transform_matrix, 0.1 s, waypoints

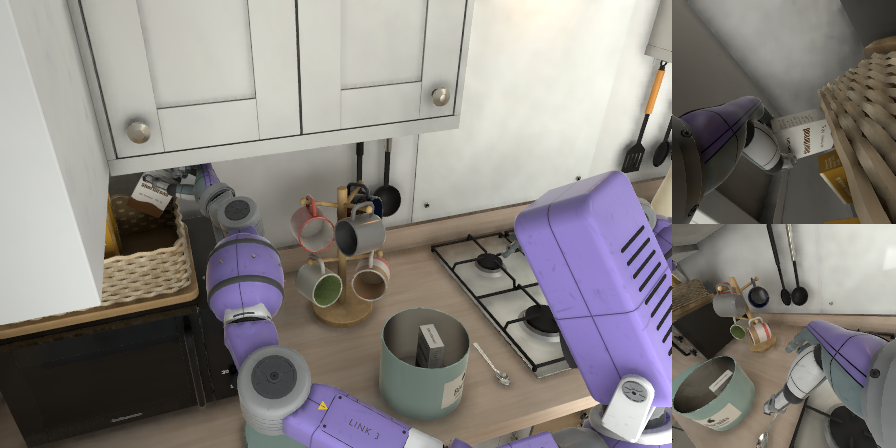R 516 -155 220, -15 72 -68, 98 20 -1, 59, tips 15 -4 124, 15 98 126, 6 43 74, -10 40 66. L 728 533 443, 45 88 14, -87 47 -17, 13, tips 17 -27 124, 15 -66 125, 7 -45 63, -10 -43 56. Camera -214 497 877, 81 -27 -53, -32 -95 0
right matrix: -0.134 0.979 -0.152 0.516 0.667 0.202 0.717 -0.155 0.733 -0.006 -0.680 0.220; gripper: 0.059; thumb: 0.015 -0.004 0.124; index: 0.015 0.098 0.126; middle: 0.006 0.043 0.074; ring: -0.010 0.040 0.066
left matrix: 0.217 -0.866 0.451 0.728 0.040 0.469 0.882 0.533 -0.975 -0.174 0.137 0.443; gripper: 0.013; thumb: 0.017 -0.027 0.124; index: 0.015 -0.066 0.125; middle: 0.007 -0.045 0.063; ring: -0.010 -0.043 0.056

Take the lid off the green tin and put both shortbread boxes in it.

right matrix: -0.133 0.979 -0.154 0.516 0.672 0.204 0.712 -0.155 0.729 -0.009 -0.685 0.220; thumb: 0.015 -0.004 0.125; index: 0.015 0.097 0.126
left matrix: 0.313 -0.835 0.453 0.738 0.234 0.530 0.815 0.493 -0.920 -0.150 0.361 0.463; gripper: 0.000; thumb: 0.018 -0.052 0.116; index: 0.019 -0.043 0.117
